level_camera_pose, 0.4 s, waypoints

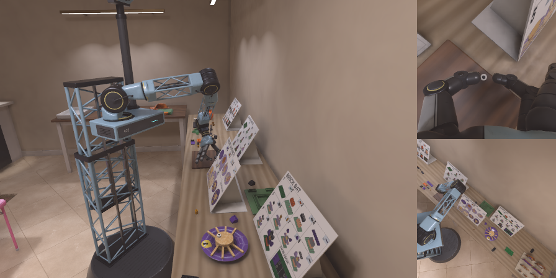R 22 731 1578, 28 82 -49, -76 -11 -63, 22, tips 0 -24 158, 30 125 157, 0 22 160, -30 124 157. Base. Camera 792, -1 34 94, 100 2 0
R505683645528582451424489437022t500500500i500500500m500500500r500500500 B500500500

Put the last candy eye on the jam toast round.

R505692645529582451424489437029t500496500m500503500
